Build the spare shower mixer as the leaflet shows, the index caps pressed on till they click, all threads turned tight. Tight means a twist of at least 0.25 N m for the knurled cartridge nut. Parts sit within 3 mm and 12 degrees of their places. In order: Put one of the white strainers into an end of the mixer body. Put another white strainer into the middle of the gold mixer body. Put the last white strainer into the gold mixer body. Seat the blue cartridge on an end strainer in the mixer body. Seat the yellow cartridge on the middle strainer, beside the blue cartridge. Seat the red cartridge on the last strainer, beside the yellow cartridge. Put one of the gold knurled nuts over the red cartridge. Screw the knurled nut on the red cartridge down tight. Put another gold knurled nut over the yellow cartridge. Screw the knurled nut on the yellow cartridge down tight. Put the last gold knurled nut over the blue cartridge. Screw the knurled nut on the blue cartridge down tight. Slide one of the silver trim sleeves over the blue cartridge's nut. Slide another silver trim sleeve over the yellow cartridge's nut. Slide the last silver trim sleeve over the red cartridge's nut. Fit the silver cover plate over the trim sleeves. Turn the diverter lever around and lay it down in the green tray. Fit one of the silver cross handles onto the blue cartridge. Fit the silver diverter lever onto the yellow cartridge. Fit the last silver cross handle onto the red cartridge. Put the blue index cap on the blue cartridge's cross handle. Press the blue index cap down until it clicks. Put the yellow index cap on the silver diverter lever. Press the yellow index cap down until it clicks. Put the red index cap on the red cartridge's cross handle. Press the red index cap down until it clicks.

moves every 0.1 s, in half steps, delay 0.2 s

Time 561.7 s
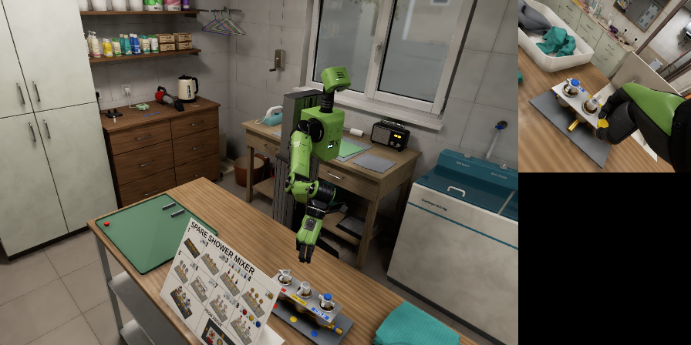C528 R547692467500600500450500413016t515531624i523561625m506562625r490543556e546674555

B534499481
B529499483
R502500502 B524499488
R502498502 B519499491
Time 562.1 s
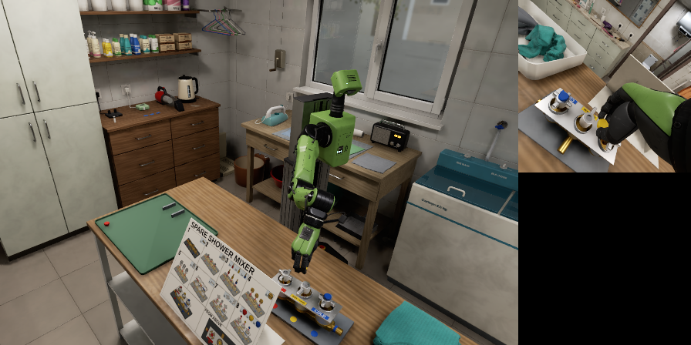C528 R543692455500600500444500417016t515531624i523561625m506562625r490543556e548674543

B513499493
B508499495
hold
hold
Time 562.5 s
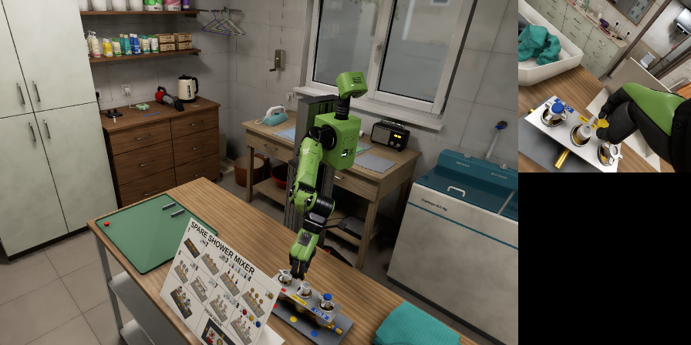C528 R541692449500600500442500419016t515531624i523561625m506562625r490543556e549674537

hold
Rt502513496i500496499
hold
hold
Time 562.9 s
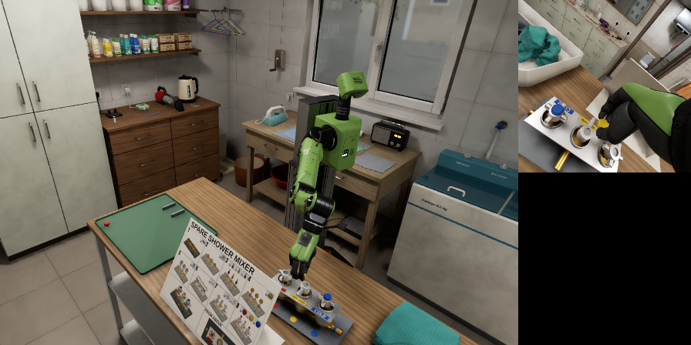C528 R541692449500600500441500419016t515531624i523561625m506562625r490543556e549674537

hold
hold
hold
R502500500 B500500500
